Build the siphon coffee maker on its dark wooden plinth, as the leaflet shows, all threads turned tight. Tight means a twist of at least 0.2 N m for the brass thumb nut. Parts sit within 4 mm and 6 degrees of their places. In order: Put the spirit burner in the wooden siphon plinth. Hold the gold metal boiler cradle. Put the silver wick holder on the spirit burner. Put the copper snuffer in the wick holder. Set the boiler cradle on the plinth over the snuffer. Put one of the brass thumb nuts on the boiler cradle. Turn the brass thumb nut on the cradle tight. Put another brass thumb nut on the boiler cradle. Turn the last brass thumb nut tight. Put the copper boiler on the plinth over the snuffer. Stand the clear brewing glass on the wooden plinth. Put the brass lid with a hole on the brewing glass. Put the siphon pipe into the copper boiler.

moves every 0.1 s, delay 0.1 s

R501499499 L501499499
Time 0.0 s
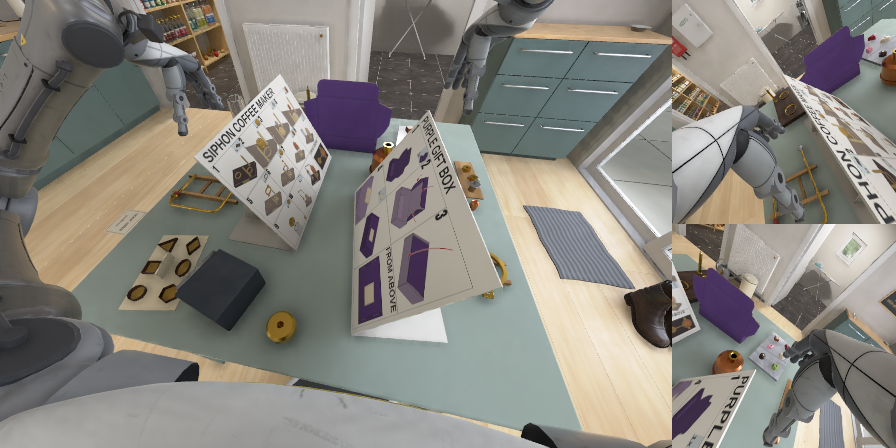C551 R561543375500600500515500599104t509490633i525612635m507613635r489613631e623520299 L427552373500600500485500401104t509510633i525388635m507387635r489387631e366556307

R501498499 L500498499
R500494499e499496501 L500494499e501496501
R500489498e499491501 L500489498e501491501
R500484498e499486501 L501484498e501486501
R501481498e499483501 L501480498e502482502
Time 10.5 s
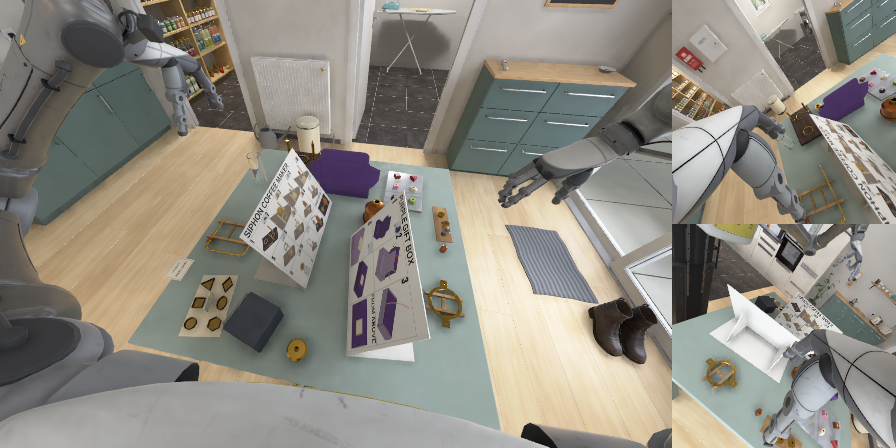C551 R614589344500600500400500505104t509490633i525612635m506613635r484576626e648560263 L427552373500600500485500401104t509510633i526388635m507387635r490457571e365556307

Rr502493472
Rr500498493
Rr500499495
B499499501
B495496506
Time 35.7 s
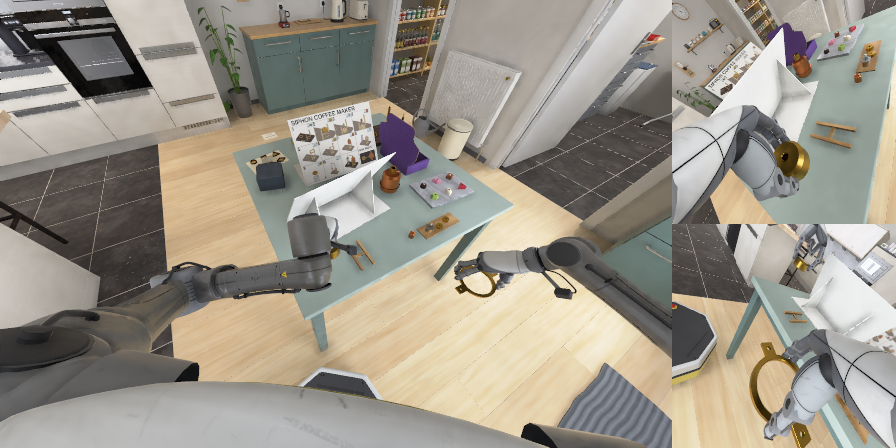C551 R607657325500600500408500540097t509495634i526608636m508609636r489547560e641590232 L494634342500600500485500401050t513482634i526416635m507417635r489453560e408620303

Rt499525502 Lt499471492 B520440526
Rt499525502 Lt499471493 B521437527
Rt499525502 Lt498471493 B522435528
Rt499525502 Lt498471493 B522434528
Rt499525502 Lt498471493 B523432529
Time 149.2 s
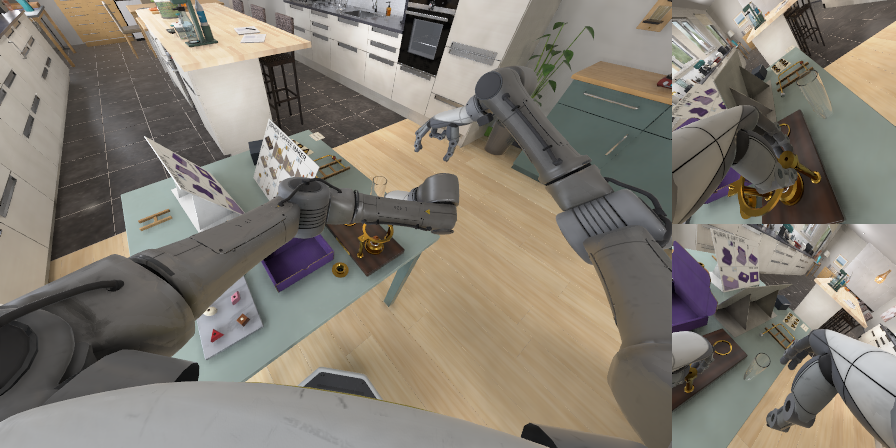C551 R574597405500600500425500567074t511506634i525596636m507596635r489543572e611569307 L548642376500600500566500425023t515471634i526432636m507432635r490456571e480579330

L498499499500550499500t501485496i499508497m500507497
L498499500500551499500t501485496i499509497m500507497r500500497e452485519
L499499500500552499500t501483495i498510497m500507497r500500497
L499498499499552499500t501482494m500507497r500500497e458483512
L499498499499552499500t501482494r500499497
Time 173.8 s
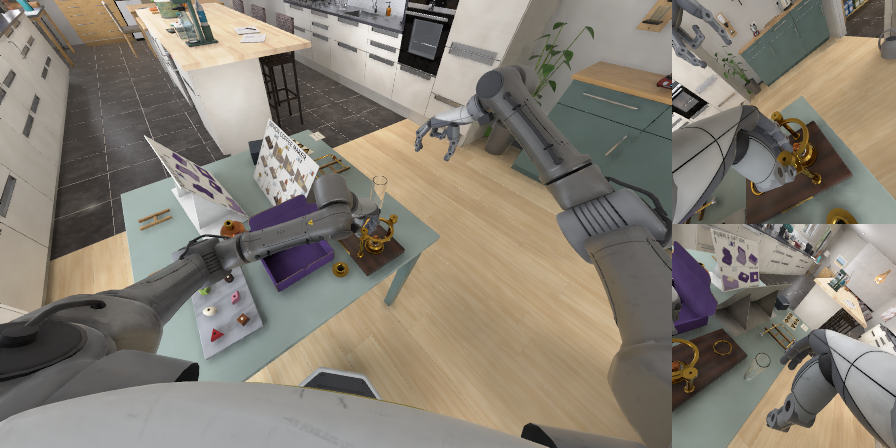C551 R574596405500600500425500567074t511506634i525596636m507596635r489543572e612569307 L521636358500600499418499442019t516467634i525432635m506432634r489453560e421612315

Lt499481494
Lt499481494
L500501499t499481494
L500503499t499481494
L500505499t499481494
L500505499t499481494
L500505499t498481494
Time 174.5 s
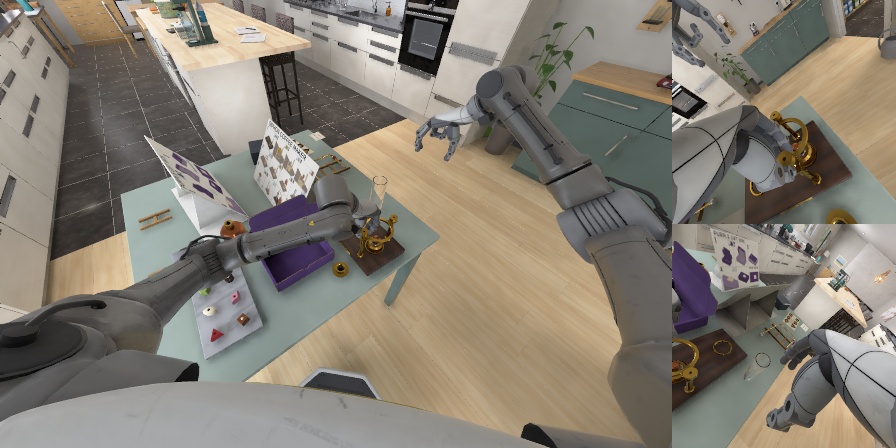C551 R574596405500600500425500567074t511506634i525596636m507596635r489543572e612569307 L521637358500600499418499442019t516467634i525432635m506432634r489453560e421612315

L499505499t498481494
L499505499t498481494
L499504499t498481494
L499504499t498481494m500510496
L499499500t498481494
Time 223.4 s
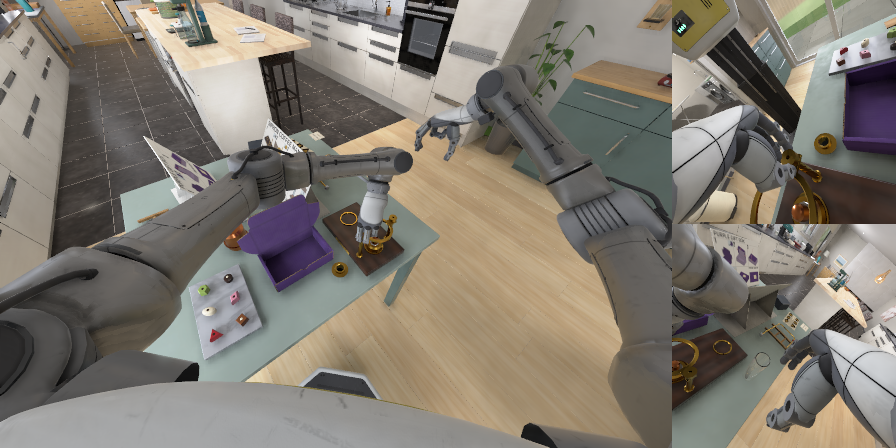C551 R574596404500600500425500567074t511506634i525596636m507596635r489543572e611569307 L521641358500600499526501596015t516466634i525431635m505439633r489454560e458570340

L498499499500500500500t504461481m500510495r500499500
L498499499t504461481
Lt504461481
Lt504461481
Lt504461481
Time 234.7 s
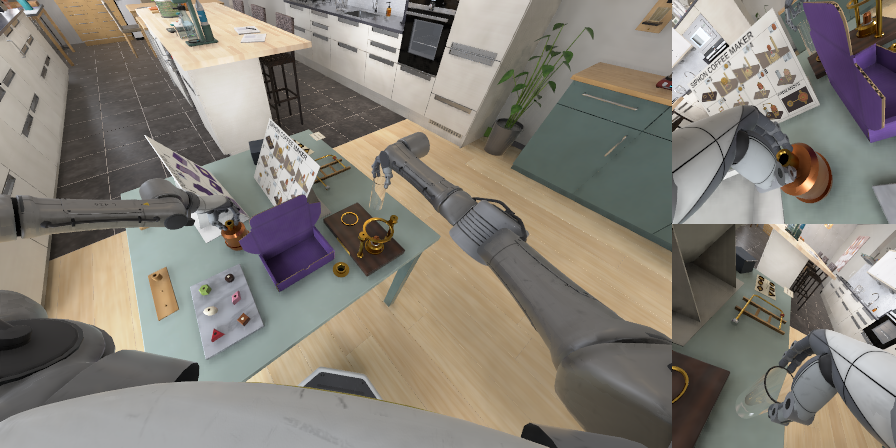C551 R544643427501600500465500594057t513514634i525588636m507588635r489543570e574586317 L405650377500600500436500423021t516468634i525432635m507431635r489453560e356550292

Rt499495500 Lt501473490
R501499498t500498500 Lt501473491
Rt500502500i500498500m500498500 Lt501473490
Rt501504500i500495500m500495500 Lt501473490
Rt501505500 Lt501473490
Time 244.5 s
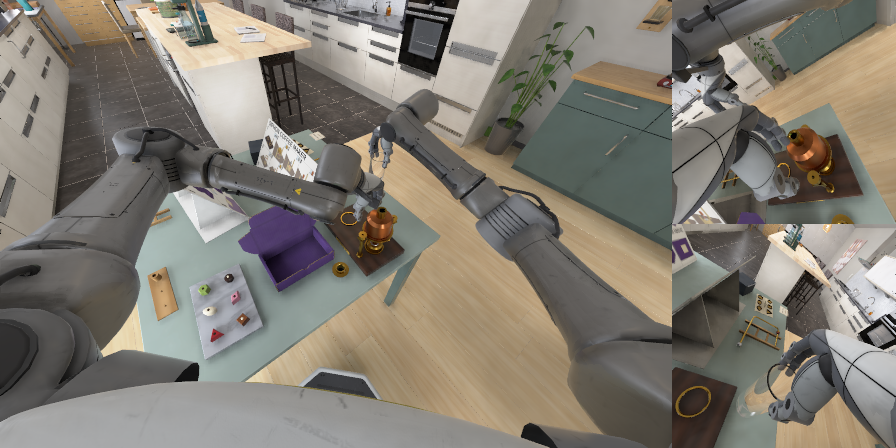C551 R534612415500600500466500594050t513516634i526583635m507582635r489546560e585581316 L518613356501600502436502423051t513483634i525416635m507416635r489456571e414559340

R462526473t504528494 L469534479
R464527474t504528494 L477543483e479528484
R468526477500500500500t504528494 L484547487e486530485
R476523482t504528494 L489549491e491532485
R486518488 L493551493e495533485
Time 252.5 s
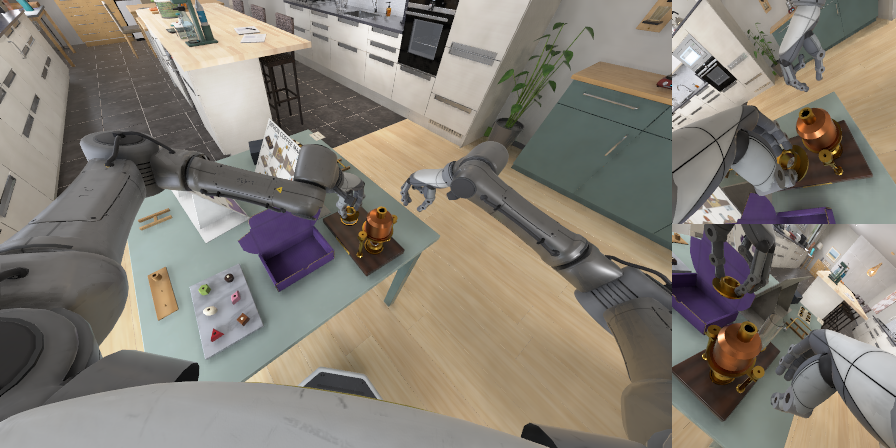C551 R562623373501600502430499571026t515529634i526572635m507572635r489544571e626591282 L510615365499600499437499422029t515472634i525428635m507428635r489453560e404557338

R548512472499488501500 L513489540t500479494e522491509
R547514472499488500500 L509498529501499499500t500479494e517499506
R546516472499488500500 L505504517t500479494e510504503
R545518473499488500500 L501505507t500479494
R544520473499488499500 Lt500479494
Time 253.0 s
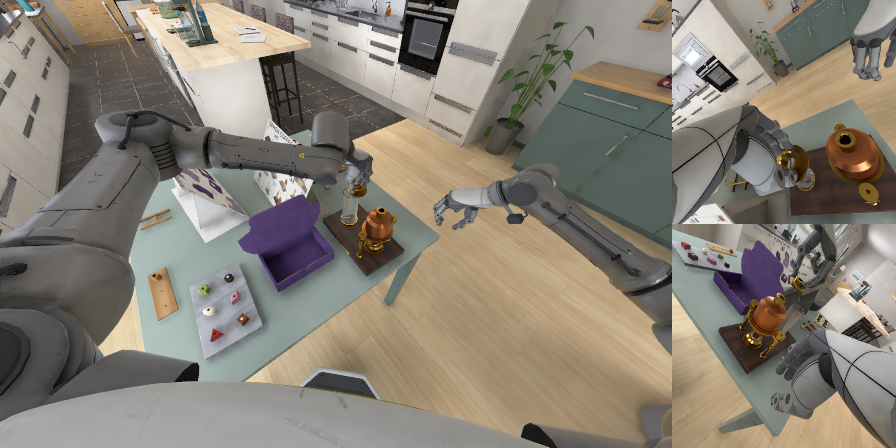C551 R587630358500600502416499554028t515528634i526573635m507573635r489543571e639585264 L516611383500600499437499422029t515472634i526428635m507428635r489453560e413552341

R544523474499488499500 L498500499501500500500t500479494
R543524475499488500500 Lt500479494
R541527475499488500500 Lt500479494
R539528476499489499500 Lt500479494
R536529478499489499500 Lt500479494
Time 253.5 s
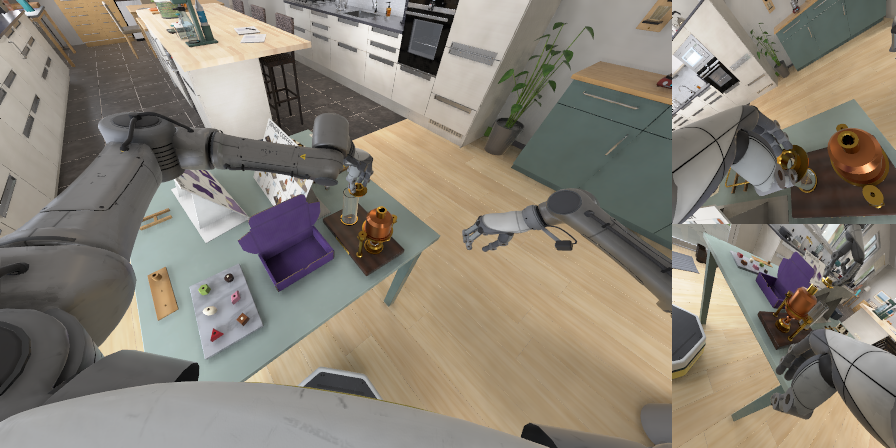C551 R610643345499600501406499534028t515528634i526573635m507573635r489543571e644583253 L516611383500600500437500422029t515472634i526428635m507428635r489453560e413553341

R531528481499490499500 Lt500479494
R521523486499493499500 Lt500479494
R512516492499495499500 Lt500479494
R504507496 Lt500479494
R500501498 Lt500479494
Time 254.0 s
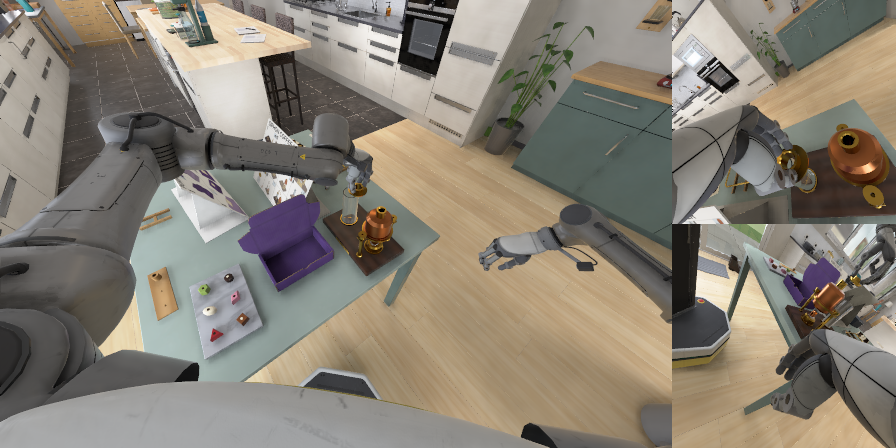C551 R624656337500600500402500519028t515528634i526573635m507573635r489543571e643586251 L516611383500600500437500422029t515472634i526428635m507428635r489453560e413553341

Lt500479494
Lt500479494
Lt500479494
Lt500479494m500510497
R498499500 L498499499t500479494
R497499500 L497499499t500479494i498511497
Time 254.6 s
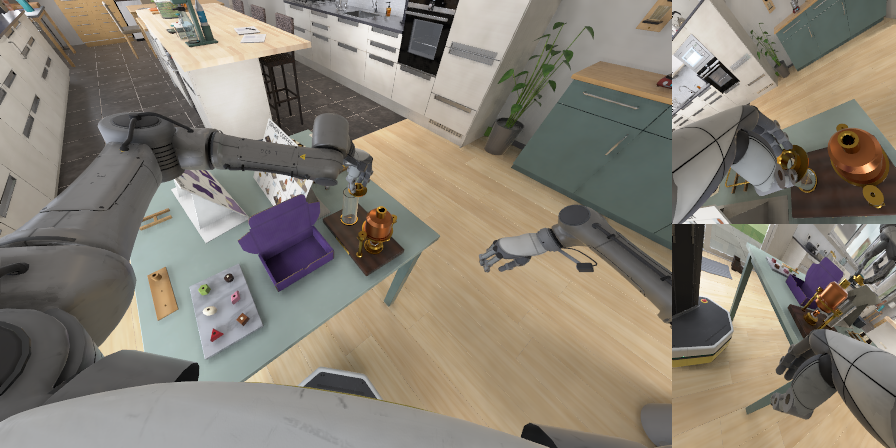C551 R625657337500600500402500518028t515528634i526573635m507573635r489543571e643586251 L516611383500600500437500422029t515472634i526428635m507428635r489453560e413553341

Lt500479494
Lt500479494
Lt500479494
Lt500479494
Lt500479494 B500499501
Lt500479494 B500496503
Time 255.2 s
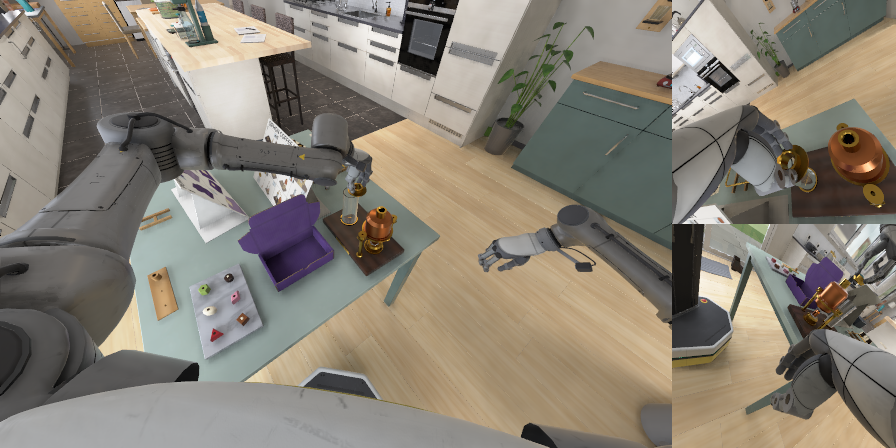C551 R624657337500600500402500518028t515528634i526573635m507573635r489543571e643586251 L515611383500600500437500422029t515472634i526428635m507427635r489453560e412553341

Lt500479494 B501492507
Lt500479494 B501487510
Lt500479494m500511496 B501482514
Lt500479494 B502477517
Lt500479494 B503473520
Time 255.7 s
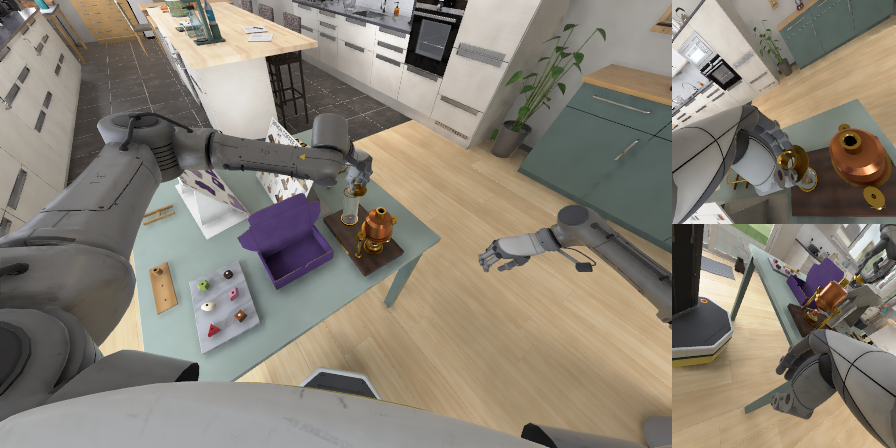C551 R625657337500600500402500518028t515528634i526573635m507573635r489543571e642586250 L516611383500600500437500422029t515472634i526428635m507427635r489453560e413553342

Lt500479494m499511496 B503469524
Lt500479494 B503465527
Lt500479494 B504460530
Lt500479494 B504456533
Lt500479494 B504453536
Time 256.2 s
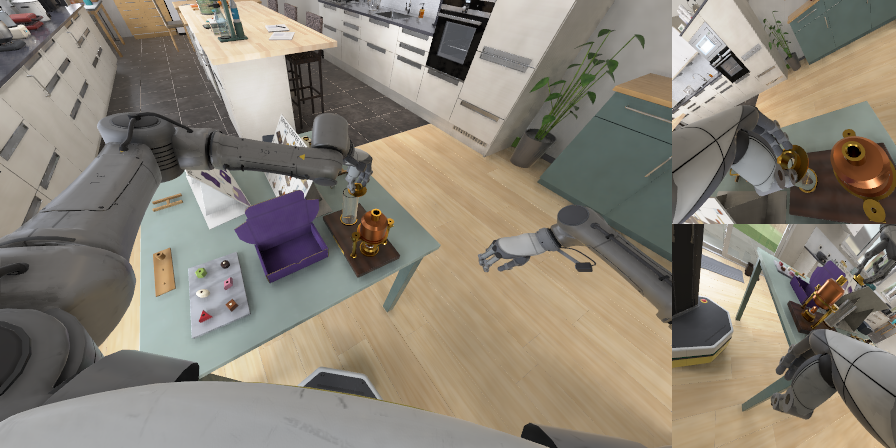C551 R625657337500600500402500518028t515528634i526573635m507573635r489543571e641586250 L516611384500600500437500422029t515472634i526428635m507428635r489453560e412553343

Lt500479494 B505450539
Lt500479494 B506447541
Lt500479494 B506444543
Lt500479494 B507441545
Lt500479494 B507439547
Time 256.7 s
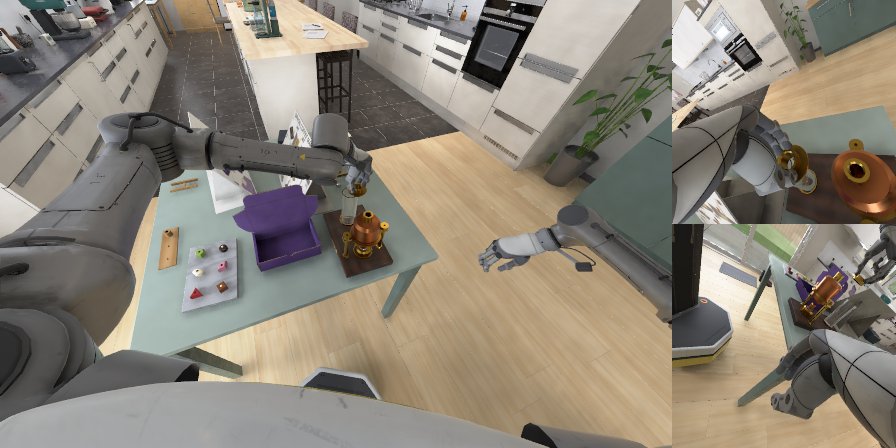C551 R625657337500600500402500518028t515528634i526573635m507573635r489543571e640586249 L516611384500600500437500422029t515472634i526428635m507428635r489453560e412553343

Lt500479494 B507436549
Lt500479494 B508434551
Lt500479494 B508433552
R499499500 Lt500479494 B508431552
Lt500479494 B508430553
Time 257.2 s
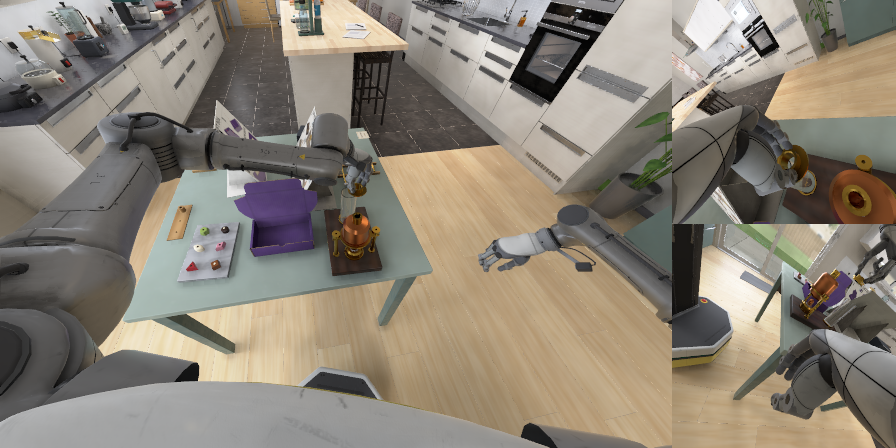C551 R624657337500600500402500518028t515528634i526573635m507573635r489543571e640586249 L516611384500600500437500422029t515472634i526428635m507428635r489453560e411553343

Lt500479494 B509429554
Lt500479494 B509429555
Lt500479494 B508429555
Lt500479494 B508429555
Lt499479494 B508430554
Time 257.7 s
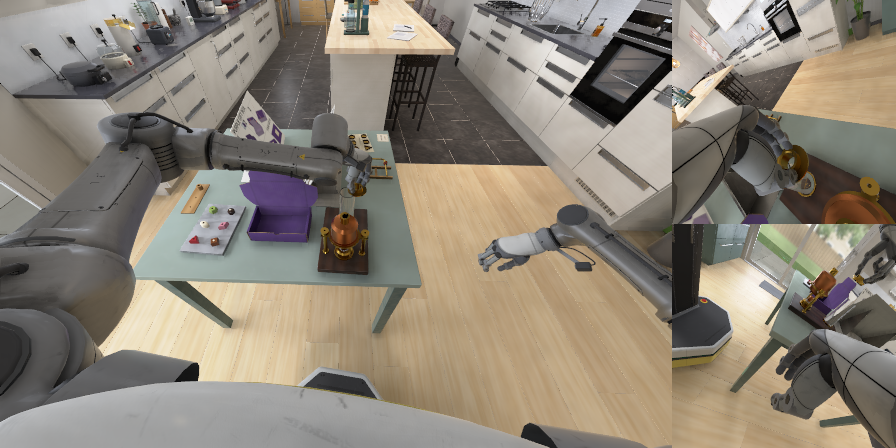C551 R624657337500600500402500518028t515528634i526573635m507573635r489543571e639586249 L515612384500600500437500422029t515472634i526428635m507428635r489453560e411553343

Lt499479494 B508430553
Lt499479494 B508431553
Lt499479494 B508433552
Lt499479494 B508435550
Lt499479494 B508436549
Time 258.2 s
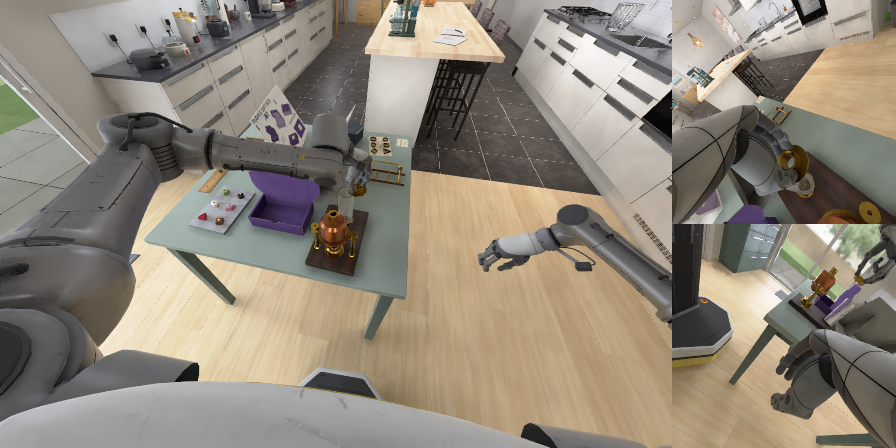C551 R624657337500600500402500518028t515528634i526573635m507573635r489543571e639586249 L515611384500600500437500422029t515472634i526428635m507428635r489453560e411553343

Lt499479494 B507439547
Lt499479494 B506441545
Lt499479494 B506444543
Lt499479494 B506447541
Lt499479494 B505450538
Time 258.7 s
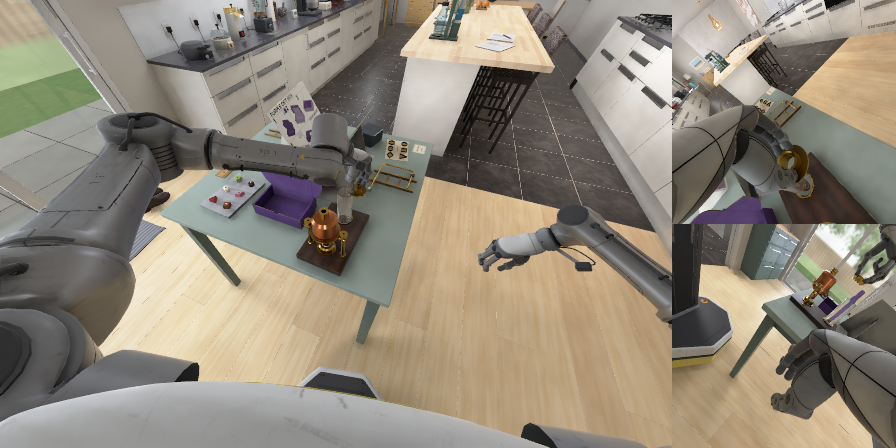C551 R624657337500600500402500518028t515528634i526573635m507573635r489543571e640586250 L515611384500600500437500422029t515472634i526428635m507428635r489453560e411553343

Lt499479494 B505454535
Lt499479494 B504458533
Lt499479494 B504461530
Lt499479494 B503465527
Lt499479494 B503469523
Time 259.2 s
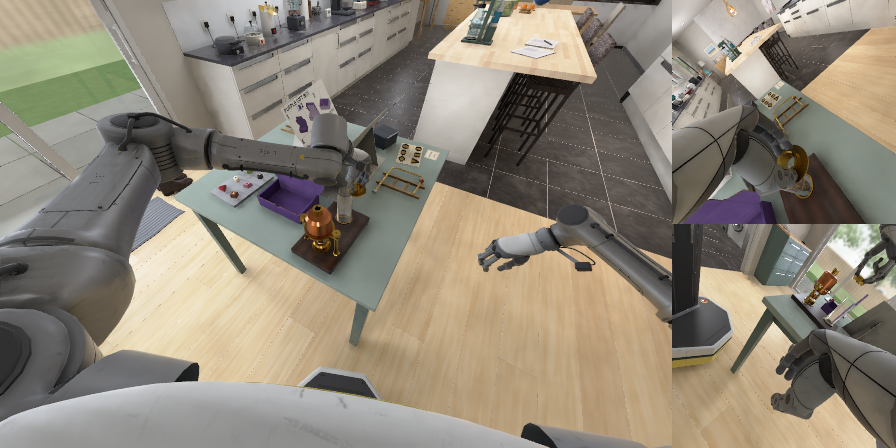C551 R624657337500600500402500518028t515528634i526573635m507573635r489543571e641586250 L515611384500600500437500422029t515472634i526428635m507428635r489453560e411553342

Lt499479494 B502473520
Lt499479494 B502478517
Lt499479494 B502483514
Lt499479494 B501487510
Lt499479494 B500492506
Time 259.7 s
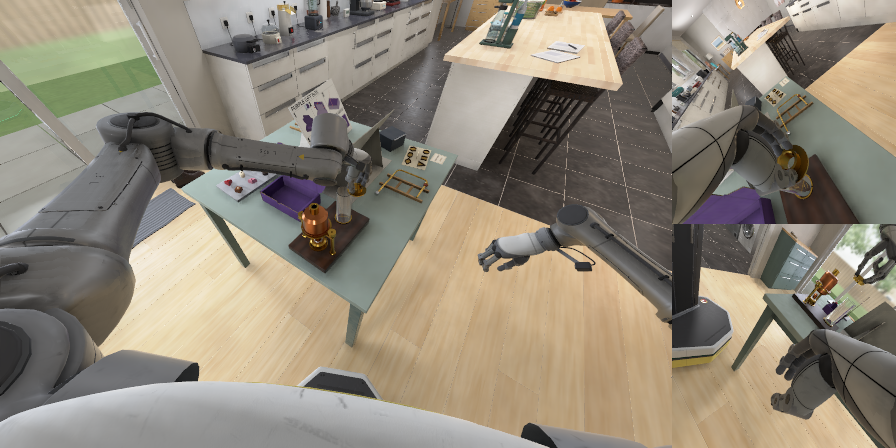C551 R624657337500600500402500518028t515528634i526573635m507573635r489543571e641586251 L515611384500600500437500422029t515472634i526428635m507428635r489453560e412553342

Lt499479494 B500496503
Lt499479494 B501497503
Lt499479494 B501493507
Lt499479494 B502487513
Lt499479494 B503480519
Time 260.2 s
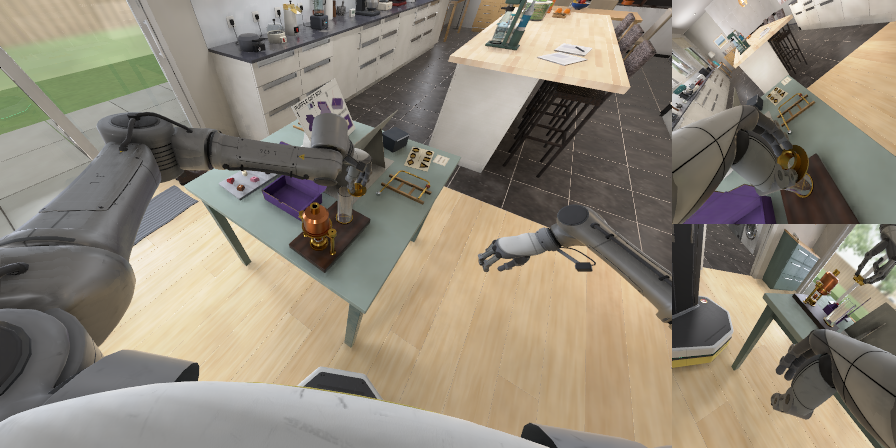C551 R625656337500600500402500518028t515528634i526573635m507573635r489543571e643586251 L516611384500600500437500422029t515472634i526428635m507428635r489453560e413553342

Lt499479494 B504474525
Lt499479494 B505468530
Lt499479494 B506463535
Lt499479494 B507458540
Lt499479494 B508454545
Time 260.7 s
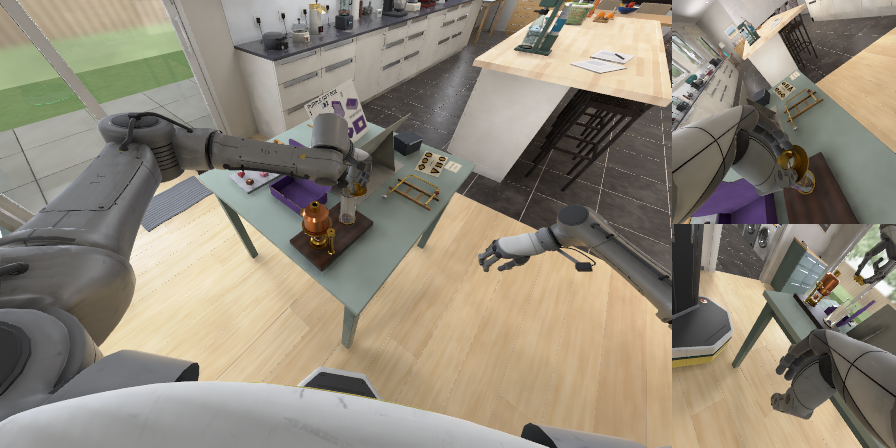C551 R625657337500600500402500518028t515528634i526573635m507573635r489543571e641586249 L516611384500600500437500422029t515472634i526428635m507428635r489453560e413553343

Lt499479494 B509450550
Lt499479494 B510445554
Lt499479494 B511442556
Lt499479494 B512439559
Lt499479494 B512436562
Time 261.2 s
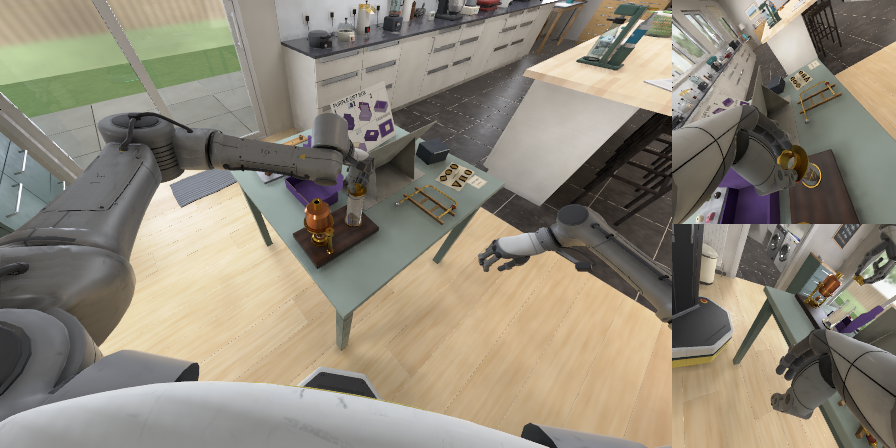C551 R625657337500600500402500518028t515528634i526573635m507573635r489543571e640586249 L516611384500600500437500422029t515472634i526428635m507428635r489453560e412553343

Lt499479494 B512434564
Lt499479494 B513432566
Lt499479494 B513432566
Lt499479494 B513432566
Lt499479494 B514431567
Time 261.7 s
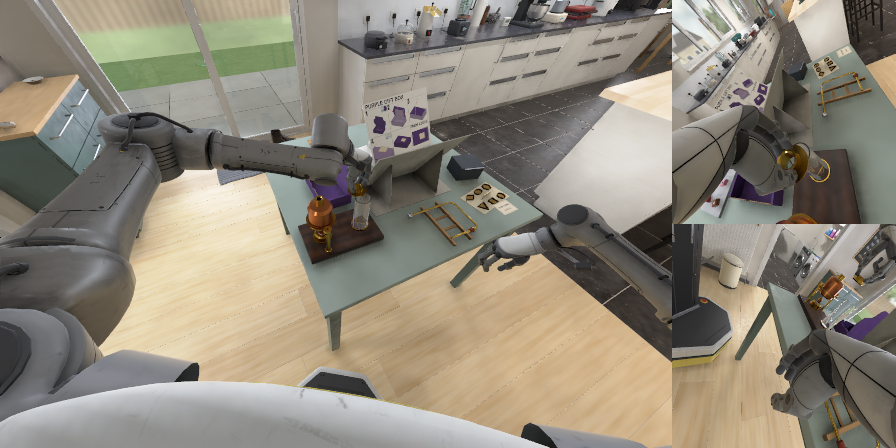C551 R624657337500600500402500518028t515528634i526573635m507573635r489543571e639586249 L515611384500600500437500422029t515472634i526428635m507428635r489453560e412553344

Lt499479494 B514431567
Lt499479494 B513433565
Lt499479494 B512435564
Lt498479494 B512437562
Lt498479494 B512439559
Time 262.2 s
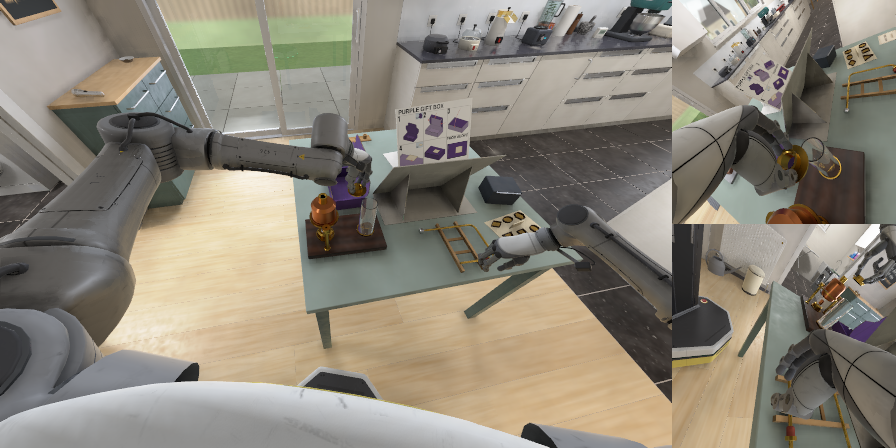C551 R624657337500600500402500518028t515528634i526573635m507573635r489543571e639586248 L515611384500600500437500422029t515472634i526428635m507428635r489453560e411553343

Lt498479494 B511443555
Lt498479494 B510446552
Lt498479494 B509451548
Lt498479494 B508455544
Lt498479494 B506460539
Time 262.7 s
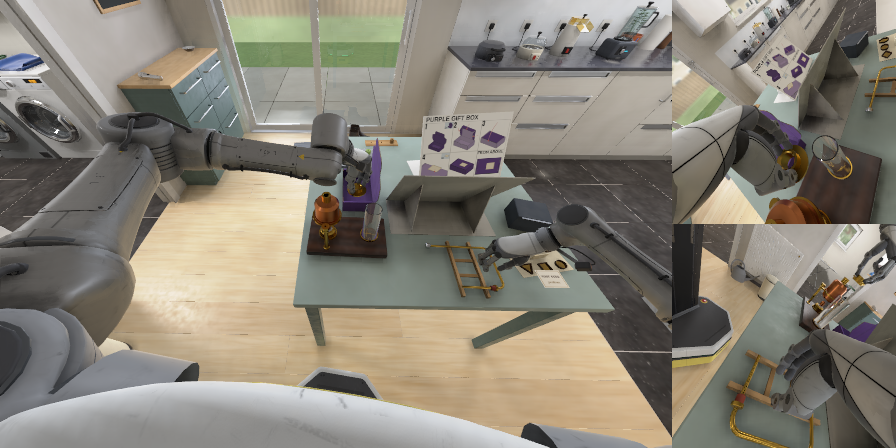C551 R624657337500600500402500518028t515528634i526573635m507573635r489543571e640586249 L515611384500600500437500422029t515472634i526428635m507428635r489453560e411553343

Lt498479494 B505465534
Lt498479494 B505470529
Lt498479494 B504476523
Lt498479494 B503482517
Lt498479494 B502488511
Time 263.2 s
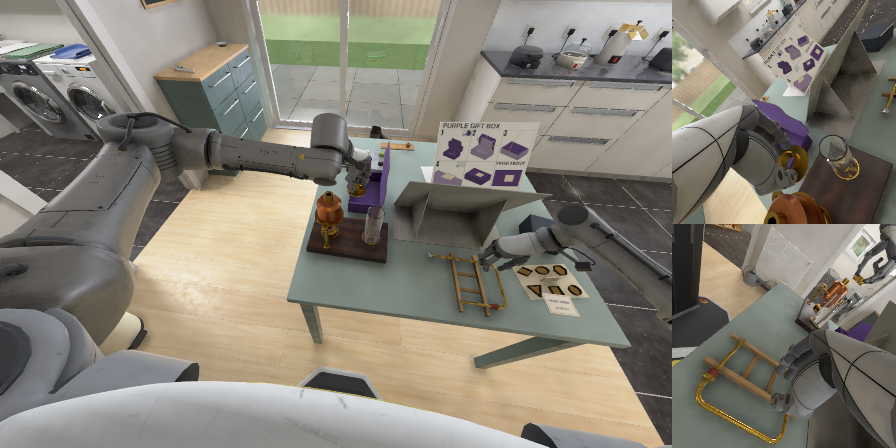C551 R624657337500600500402500518028t515528634i526573635m507573635r489543571e641586251 L515611384500600500437500422029t515472634i526428635m507428635r489453560e411553342

Lt498479494 B501494506
Lt498479494
Lt498479494
Lt498479494
Lt498479494
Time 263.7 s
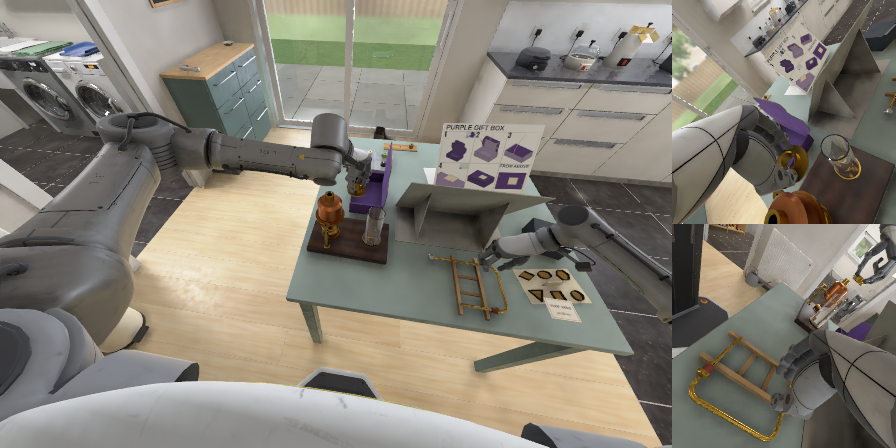C551 R624657337500600500402500518028t515528634i526573635m507573635r489543571e643586251 L515611384500600500437500422029t515472634i526428635m507428635r489453560e412553341

Lt498479494
Lt498479494
Lt498479494
Lt498479494
Lt498479494
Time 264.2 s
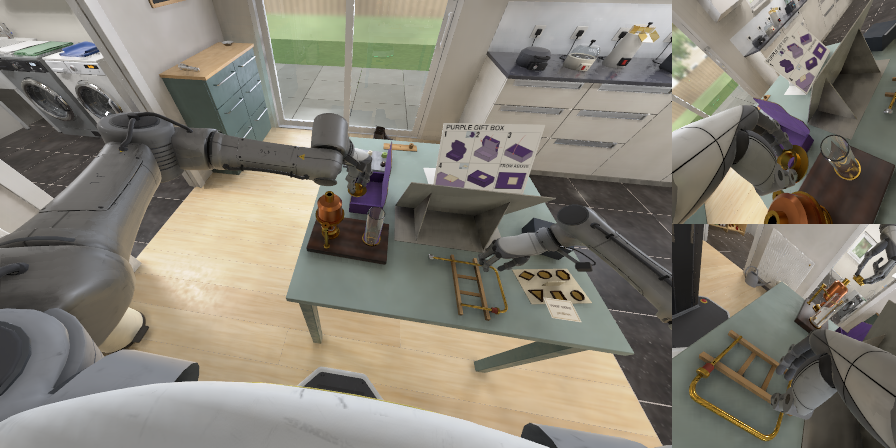C551 R624657337500600500402500518028t515528634i526573635m507573635r489543571e643586251 L515611383500600500437500422029t515472634i526428635m507428635r489453560e412553341

Lt498479494
R501499498 L501500498t498479494
R506501494 L505504496t498479494
R514503490 L512509494t498479494
R522505485500501500500 L520515491t498479494
R524505484 L526519488t498479494
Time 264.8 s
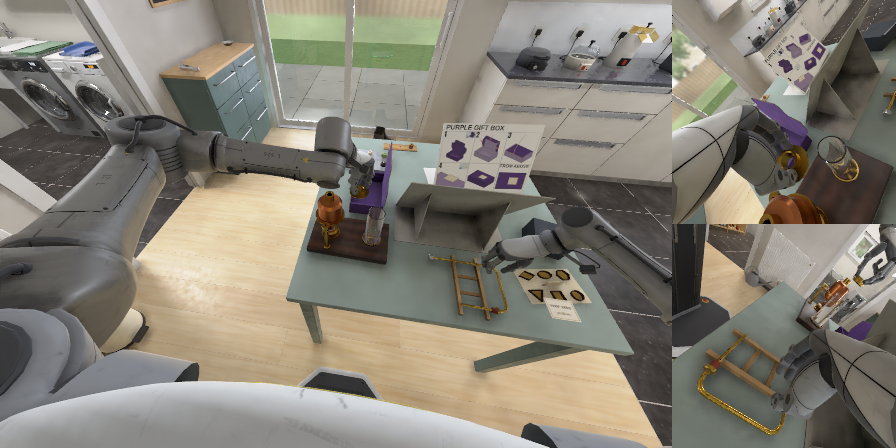C551 R628658335500600500402500518028t515528634i526573635m507573635r489543571e643586250 L518613382500600500437500422029t515472634i526428635m507428635r489453560e415555342

R520504486 L528520487500501499500t498479494
R513502490 L525518489t498479494
R505500495 L517513492t498479494
L509508494t498479494
L503503496500500500500t498479494
